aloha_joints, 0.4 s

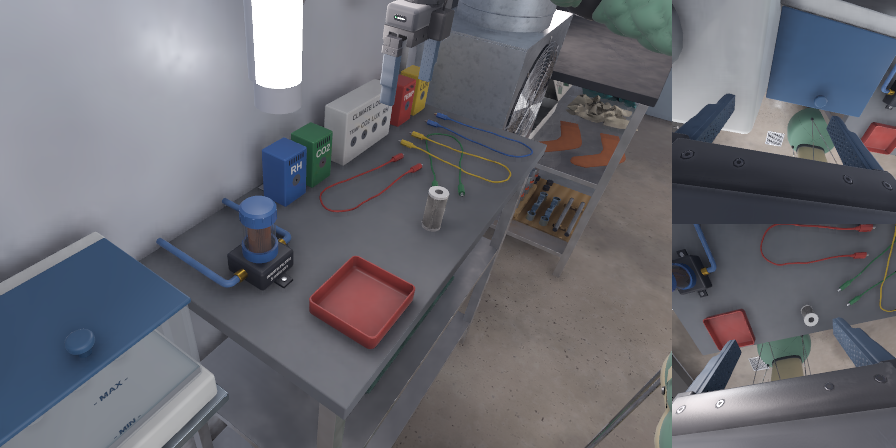R joints 88 47 -74 123 -83 103 -103, 618 -143 283, 0 0 -100, 0 -100 0, 110. L joints 104 70 -93 106 97 -98 36, 712 479 292, 0 0 -100, 0 -100 0, 110. Torso joints 650. Base. Camera 320 485 562, 42 -65 -64, -81 -59 6
[1.813, 1.223, -1.627, 1.849, 1.691, -1.705, 0.632, 1.00, 1.538, 0.814, -1.288, 2.155, -1.456, 1.797, -1.791, 1.00, 0.650, 0.000, 0.000, 0.000]

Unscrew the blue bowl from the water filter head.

[1.803, 1.206, -1.632, 1.821, 1.689, -1.699, 0.621, 1.00, 1.531, 0.805, -1.295, 2.128, -1.464, 1.795, -1.809, 1.00, 0.650, -0.035, 0.000, 0.000]
